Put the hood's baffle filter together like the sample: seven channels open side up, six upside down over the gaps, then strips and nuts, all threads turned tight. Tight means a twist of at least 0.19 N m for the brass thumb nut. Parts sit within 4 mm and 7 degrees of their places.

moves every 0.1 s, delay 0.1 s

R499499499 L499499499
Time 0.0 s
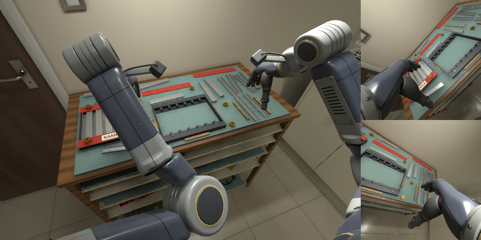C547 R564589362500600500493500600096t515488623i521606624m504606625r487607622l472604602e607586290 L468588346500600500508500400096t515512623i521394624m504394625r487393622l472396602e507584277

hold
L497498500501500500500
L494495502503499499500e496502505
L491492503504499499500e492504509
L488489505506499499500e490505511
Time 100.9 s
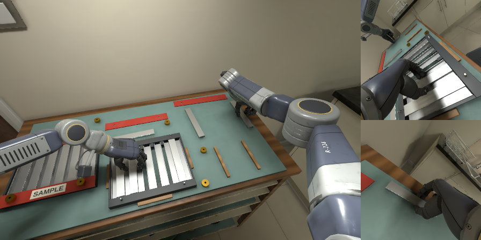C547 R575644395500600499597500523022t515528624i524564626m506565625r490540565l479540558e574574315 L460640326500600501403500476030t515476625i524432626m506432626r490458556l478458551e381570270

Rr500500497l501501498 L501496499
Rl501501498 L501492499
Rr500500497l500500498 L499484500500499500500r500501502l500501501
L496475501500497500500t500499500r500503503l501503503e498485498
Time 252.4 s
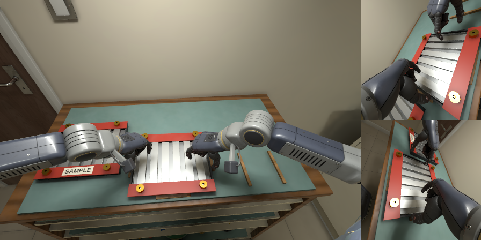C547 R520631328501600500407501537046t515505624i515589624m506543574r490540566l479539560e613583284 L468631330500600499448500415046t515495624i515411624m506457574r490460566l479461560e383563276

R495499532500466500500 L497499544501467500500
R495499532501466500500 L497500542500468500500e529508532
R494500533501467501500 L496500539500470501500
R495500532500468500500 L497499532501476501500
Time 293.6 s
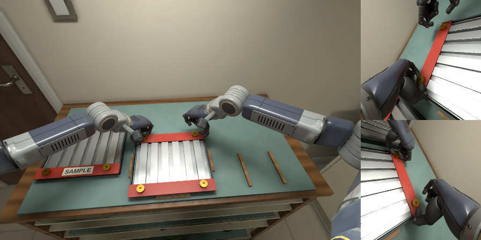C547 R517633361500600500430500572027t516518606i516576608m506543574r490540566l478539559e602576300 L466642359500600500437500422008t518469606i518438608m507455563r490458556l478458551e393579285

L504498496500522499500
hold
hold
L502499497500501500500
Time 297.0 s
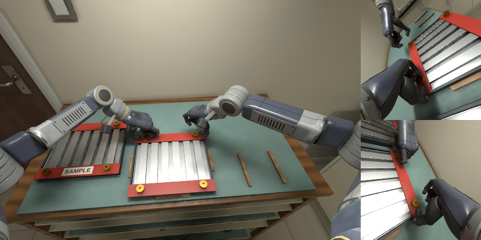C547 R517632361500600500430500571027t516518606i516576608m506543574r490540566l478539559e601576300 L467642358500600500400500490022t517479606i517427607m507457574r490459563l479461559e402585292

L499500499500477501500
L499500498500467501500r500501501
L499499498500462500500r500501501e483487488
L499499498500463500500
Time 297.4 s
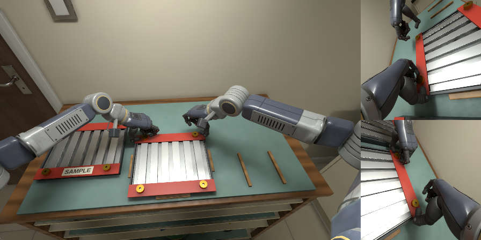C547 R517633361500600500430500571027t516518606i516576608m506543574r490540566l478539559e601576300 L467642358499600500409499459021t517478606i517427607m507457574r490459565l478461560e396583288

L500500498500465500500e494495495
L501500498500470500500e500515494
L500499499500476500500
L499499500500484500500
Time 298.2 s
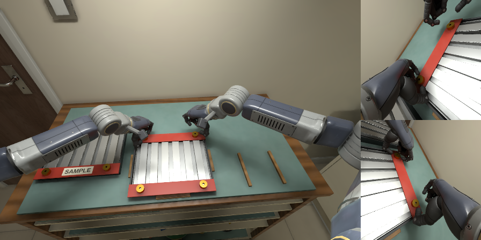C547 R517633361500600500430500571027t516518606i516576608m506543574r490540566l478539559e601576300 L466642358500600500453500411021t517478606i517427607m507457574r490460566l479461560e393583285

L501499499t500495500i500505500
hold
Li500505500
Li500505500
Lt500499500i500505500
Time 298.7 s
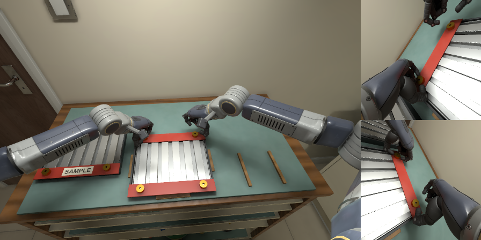C547 R517633361500600500430500572027t516518606i516576608m506543574r490540566l478539559e601576300 L467642358500600500453500412015t517474606i517432607m507457574r490460566l479461560e393583285

L500500499500503500500t500498500i500505500
L500500500500515500500t500497500i500499500
L499500500500526500500t501500500i500501500
L499499500500520499500t500495498i501507497m500500498r500500499l500500499e500495502
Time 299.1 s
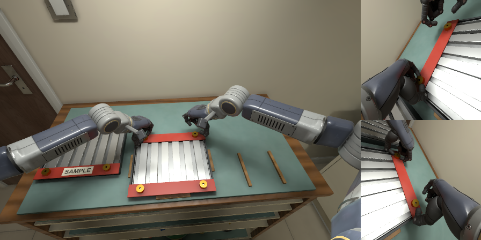C547 R517633361500600500430500572027t516518606i516576608m506543574r490540566l478539559e601576300 L467642358500600500445500416011t517472606i517435608m507457574r490460566l479461560e393583285

L500499500501508499500t501488494i503514493m500500497r500500497l501500497
L500499499501502500500t502482492i504518490m500500497
Lm500500497r500500497l501499497
Lt502482492i504518491m500500497r500500497
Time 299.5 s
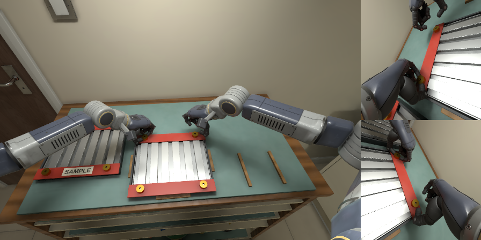C547 R517633361500600500430500572027t516518606i516576608m506543574r490540566l478539559e601576300 L466642359500600500431500428008t518470605i518438607m507457572r490460563l479461557e393581285

L501499498500501500500m500500497r500500497l500500498
L502499498500511500500m500500497r500500497l500500498
L503499498500522500500i504518490m500500497l500500498
L503499498500518500500m500500497r500499497l500499498
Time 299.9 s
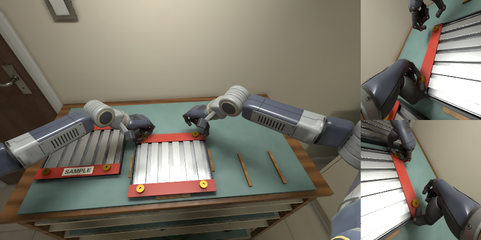C547 R517633361500600500430500572027t516518606i516576608m506543574r490540566l478539559e602576300 L466642359500600500426500432007t519469606i518437608m507457568r490460560l479460555e394582285

Lt500485492i504517490m500500497l500499498
Lt499484492l500499498
Lt499483491i504518489m500499498r499499499
L501499499500502500500l500499499
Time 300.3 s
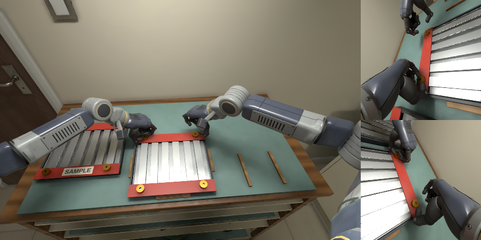C547 R517633361500600500430500572027t516518606i516576608m506543574r490540566l478539559e602576300 L467642359500600500417500445007t520469606i518438608m507457564r490459557l478459552e395584286

L501499499500511500500m500499499r500499499
L501499500500521500500
L501499501500517500500e510501510
L501499500
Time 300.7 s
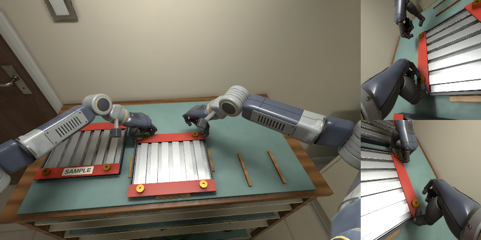C547 R517633361500600500430500572027t516518606i516576608m506543574r490540566l478539559e601576300 L467642359500600500408500461008t522469606i518438608m507455563r490458556l478458551e397585288

L501499499501502500500
hold
hold
L501499500500512500500t495483491r499499499
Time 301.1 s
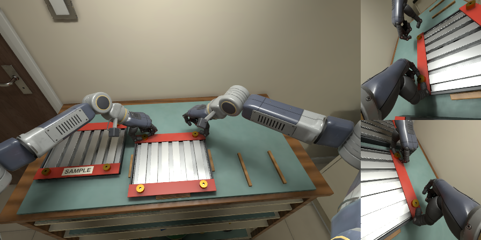C547 R517632361500600500430500572027t516518606i516576608m506543574r490540566l478539559e602576300 L467642359501600501407501464008t523469606i518438608m507455563r490458556l478458551e398585288

L502499501500521500500
L502498500500516500500
hold
Lt500482491i504518490
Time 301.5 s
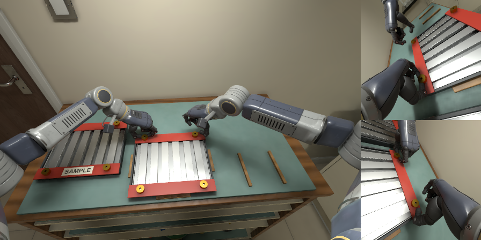C547 R517633361500600500430500572027t516518606i516576608m506543574r490540566l478539559e601575299 L467642360500600500401500483005t517468605i518441607m507455563r489457556l478458551e402586291

hold
Lt501486493i503513493
Lt500496497i501505497
L501499498t500501500i499500499
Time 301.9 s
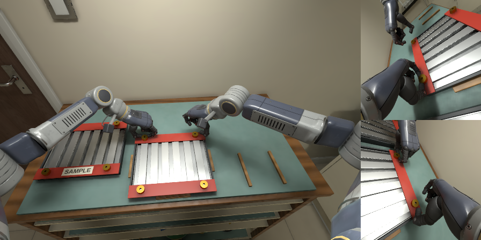C547 R517632361500600500430500571027t516518606i516576608m506543574r490540566l478539559e602575299 L467642360501600501401501483004t516467606i522441608m507455563r489457556l478458551e402586291

Lt501504500i496498499
Lt502505502i499496500
Lt501505501i499495500
Lt502512501i498487500m500501505r500502504l501502504
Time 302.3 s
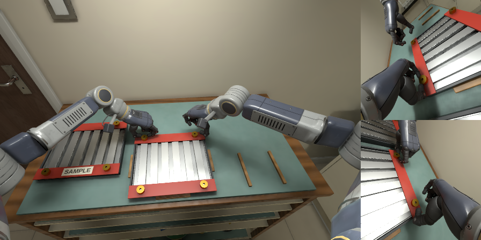C547 R517632361500600500430500571027t516518606i516576608m506543574r490540566l478539559e602575300 L467641360501600500401501484009t515471607i518438607m507455563r489457556l478458551e402586292

Lt501515499i498487500m500502507r500501503l500501503
L499500499t499509499m500502507r500501506l501502505
Lt500502499m500500506l500500503
Ll500500503
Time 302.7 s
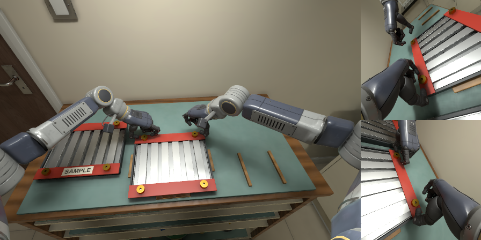C547 R517632361500600500430500572027t516518606i516576608m506543574r490540566l478539559e601576300 L467642360500600500401500484028t516484607i516425607m507458570r490459561l478460556e402586292

L500498499m500499503r500500502l500500502
L500497499r500500502
L500494499r500500502l501500501
L500490499r500500502l501500501
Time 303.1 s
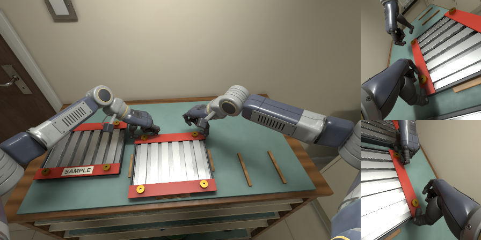C547 R517632361500600500430500572027t516518606i516576608m506543574r490540566l478539559e601576300 L467641360500600500401500484027t516483606i516424607m507457574r490459564l478460558e402585292

L500486499
L500483499r500501501e499489503
L500484499l500501501
L500487498
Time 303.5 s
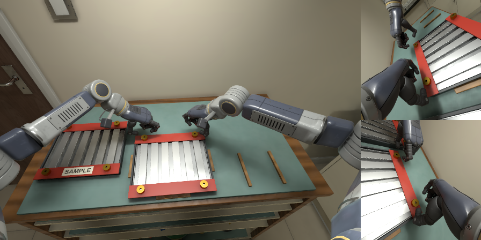C547 R517633361500600500430500571027t516518606i516576608m506543574r490540566l478539559e601576300 L467635360500600500401500484027t516483606i516424607m507457574r490460566l479460559e401583292

L500493498
L500497499
hold
hold
R500495499t500504500i500496500 L496495495t499504504i499495504
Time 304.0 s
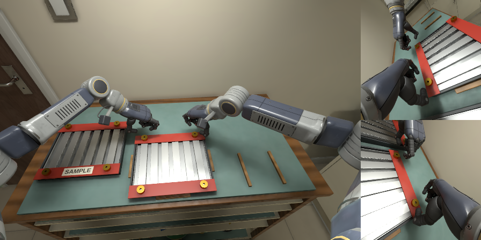C547 R517633361500600500430500572027t516518606i516576608m506543574r490540566l478539559e601576300 L467633360500600500401500484027t516483606i516424607m507457574r490460566l478461560e400581292

R500490499i500495499m500500499r500500499 L491488491t499509511i499488516
R500489498t500502500i500497500m500500501r500501500 L482478483500499500500t499512516i499488516
R499491497t501504499i501495498m500500499r500500499 L474470475500498500500t501509512e476487480
R494495492500498499500t501510497i502490496m500500497r500500497l501500498 L466468469500498500500t500504505e471485471
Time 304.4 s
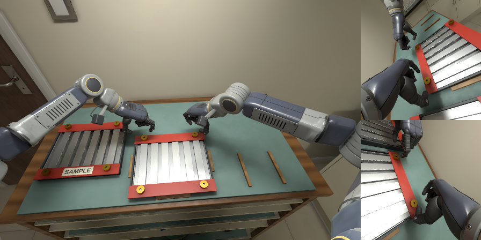C547 R517630361500600500430500571022t516521606i517572607m506543574r490540565l478539559e602574300 L463628356500600500401500483042t515491618i515412622m507457574r490460566l478461560e396579289

R488498484500496500500t500499500i500499500m500501500r500500501l500500501 L461471464499498500500e471489464
R479499474500492500500t500496501i499505502m500500502 L458480462499498500500e473497458
R471500465500489500500m500500502r500500502 L458489461500498500500t500501500e477500456
R464500456500486500500 L459495461499498500500t500501500e481502455
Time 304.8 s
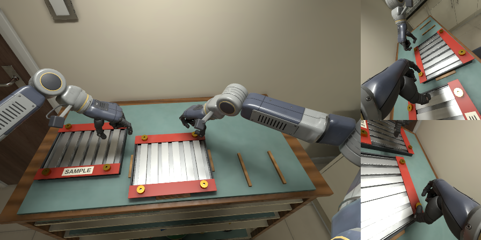C547 R512628355500600500425500567018t517523606i517569607m506544574r490540566l478539559e601574301 L446616342500600501402500480047t515495623i515411624m507457574r490460566l478461560e383575273

R460500451500485500500 L459498463499498500500e486505456
R459500449500484500500 L464500468e490504461
R459499449500484500500 L472500473500499500500
R460500450500484500500 L481500481
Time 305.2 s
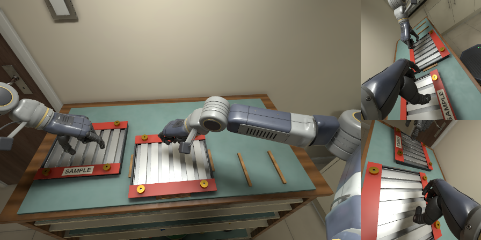C547 R495628335500600500412500548021t517521606i517572607m506544574r490540566l478539560e594574306 L429614326500600500403501477047t515496623i515411624m507457574r490460566l478461560e376576253

R461501451500485500500e467501517 L489499489
R466505457500487500500 L496499495
R472509465500489501500
R482512475499492501500
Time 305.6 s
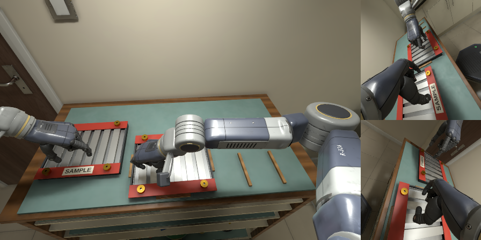C547 R477630315501600501404501528022t517521606i517572607m506544574r490540566l478539560e581575313 L423614321500600500403500476047t515496623i515411624m507457574r490460566l478461560e375577246

R490511485499495500500
R496506493500498500500
hold
hold
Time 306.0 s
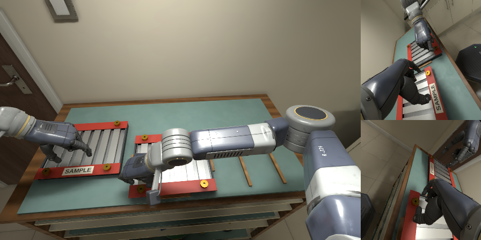C547 R471634307501600500402501519022t517521606i517572607m506544574r490540566l478539560e574579315 L423614321500600500403500476047t515496623i515411624m507457574r490460566l478461560e375577246

hold
hold
R502499499
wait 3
R501499499500493501500
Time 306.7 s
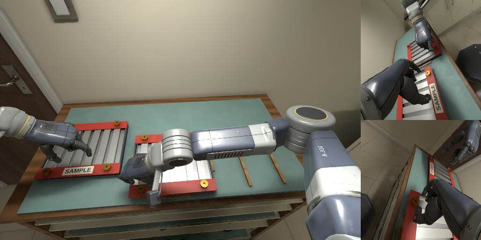C547 R472634307501600500402501519022t517521606i517572607m506544574r490540566l478539560e575579315 L423614321500600500403500476047t515496623i515411624m507457574r490460566l478461560e375577246

R500500498500487501500
R500505498500485500500
R500511497500486500500e498502500
R500514497500492501500e499505499 L501499500
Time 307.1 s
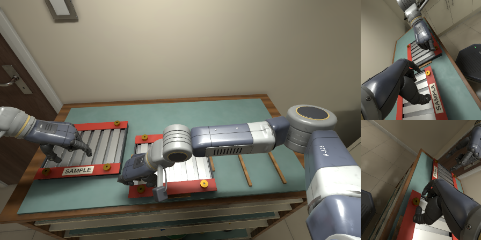C547 R471635307500600500400500504022t517521606i517572607m506544574r490540566l478539560e575578315 L423614321500600500403500476047t515496623i515411624m507457574r490460566l478461560e375577246

R501515498500497500500e499506499
R502511499
R501506499
R501503499
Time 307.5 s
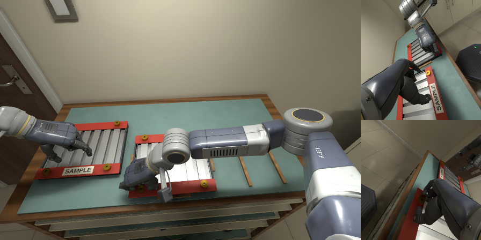C547 R471641306500600500400500496022t517521606i517572607m506544574r490540566l478539560e574580314 L423614321500600500403500476047t515496623i515411624m507457574r490460566l478461560e375577246

hold
hold
hold
Rt500505500i500495500
R501499499
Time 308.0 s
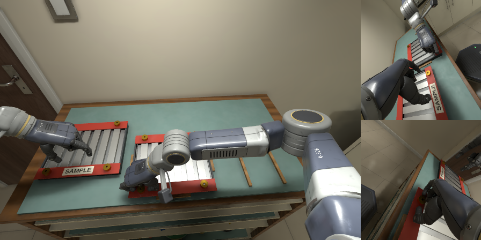C547 R471642306500600500400500496021t517521606i517572607m506544574r490540566l478539560e574581314 L423614321500600500403500476047t515496623i515411624m507457574r490460566l478461560e375577246

Ri500495500
Rt500502500i500495500
hold
Rt500502500i500500501
